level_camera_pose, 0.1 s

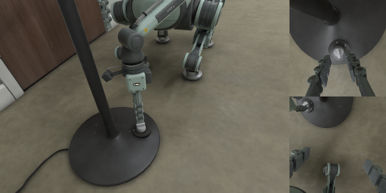R -196 209 607, 0 100 0, -91 0 41, 116. L -65 436 419, -3 99 -11, -18 10 98, 35. Camera 547, -7 66 75, 99 10 0
R451552402500600500409500541116 L484609355497599489482510598035

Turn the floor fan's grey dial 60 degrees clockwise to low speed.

L484614354496599489481510598026
